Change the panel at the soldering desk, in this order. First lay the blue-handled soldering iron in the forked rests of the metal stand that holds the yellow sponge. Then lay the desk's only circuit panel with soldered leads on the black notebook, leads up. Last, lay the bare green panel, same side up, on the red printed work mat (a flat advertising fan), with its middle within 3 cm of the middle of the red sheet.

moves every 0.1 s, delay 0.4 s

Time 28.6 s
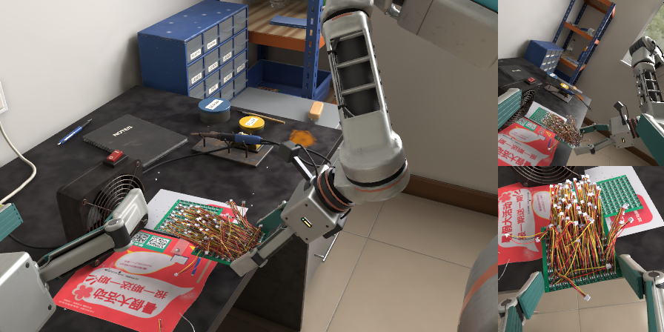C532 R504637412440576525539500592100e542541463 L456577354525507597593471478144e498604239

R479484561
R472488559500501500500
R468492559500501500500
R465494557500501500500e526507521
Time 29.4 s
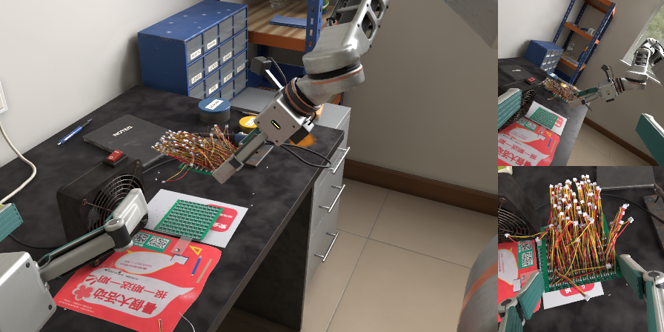C532 R493622451442577525540500592100e574532495 L456577354525507597593471478144e498604239

R460499554500501500500e497510502
R460498554e493511500
R460499554500501500500e489512498
R459501553
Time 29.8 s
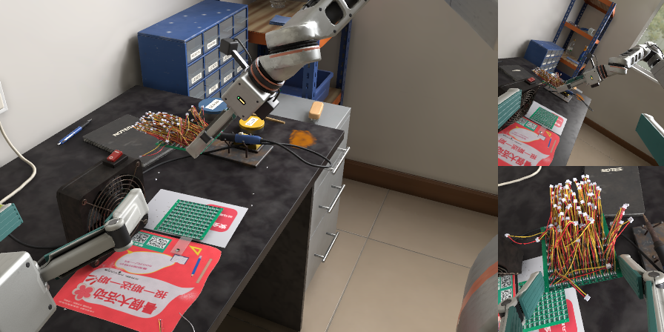C532 R480621471443578526541500591100e579536500 L456577354525507597593471478144e498604239

R460503551
R463510547
R467519542
R473528534500501500500
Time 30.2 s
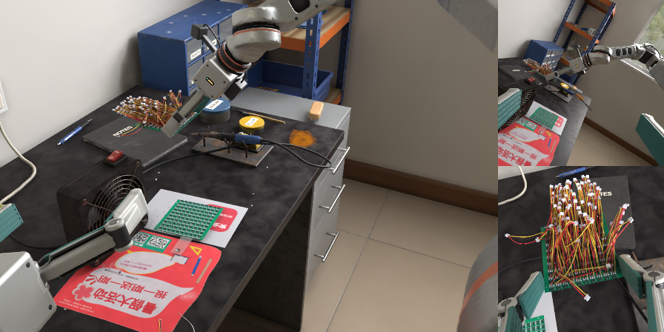C532 R466621490444579526542500591100e577539500 L456577354525507597593471478144e498604239

R478535527
R484538519
R488539514501500501500
R492537509
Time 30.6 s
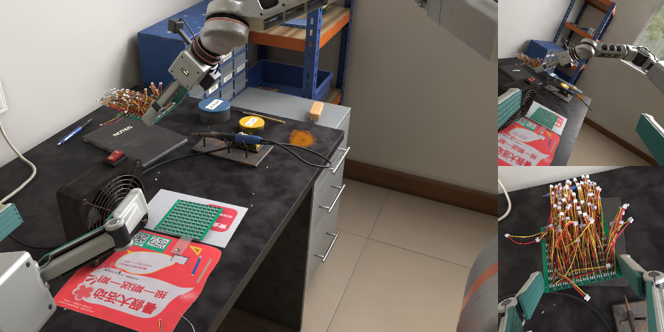C532 R453625506444579526542500591100e571547498 L456577354525507597593471478144e498604239

R493532507
R496521503
R498511502
R500503500
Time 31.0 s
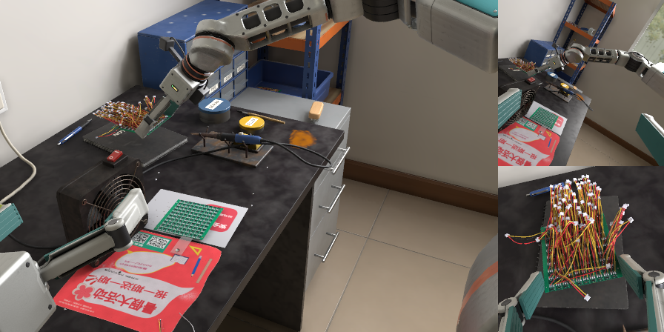C532 R448637514445579526542500591100e564557495 L456577354525507597593471478144e498604239

hold
hold
hold
R500502500
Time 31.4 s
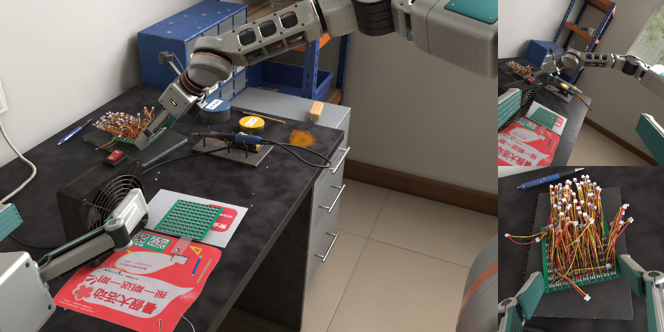C532 R446644515444579526542500591100e562564494 L456577354525507597593471478144e498604239

R500503500
R499505500
R499505499
R500506499
R500506499
R500500500
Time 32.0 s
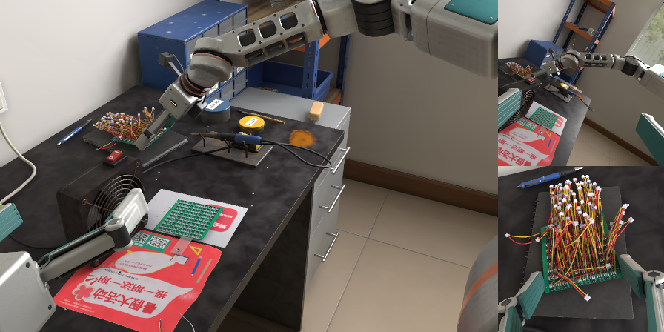C532 R446645515444579526542500591100e562564494 L456577354525507597593471478144e498604239

hold
hold
hold
hold
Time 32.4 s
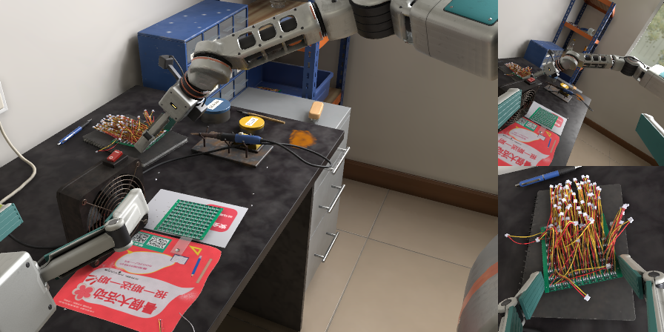C532 R446646515444579526542500591100e562565493 L456577354525507597593471478144e498604239

hold
R500500500500500500514
hold
hold
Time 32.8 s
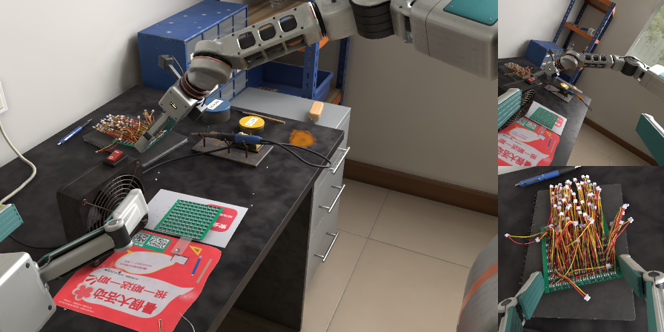C532 R446646515444579526542500591100e562565493 L456577354525507597593471478144e498604239

hold
hold
hold
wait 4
R507489497
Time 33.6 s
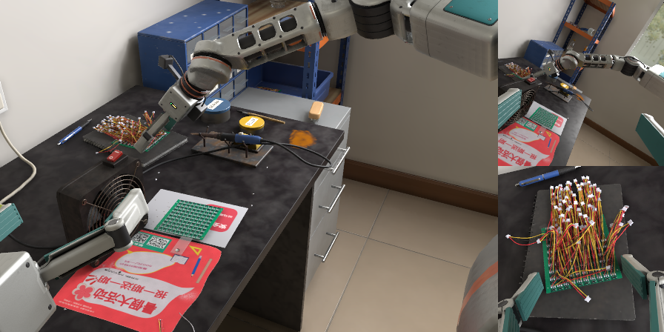C532 R446646515444579526542500591113e562565493 L456577354525507597593471478144e498604239

R514479492
R523469481500499500500
R529469469
R531478455
R530489446500499500500
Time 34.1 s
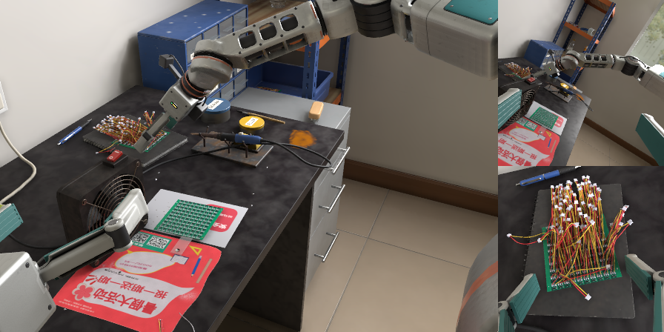C532 R447645514444579526542500591114e562565494 L456577354525507597593471478144e498604239

R528497440500498500500
R527500438500498500500e504486500
R528500438500498500500e500487497
R528500437500498500500e496489495
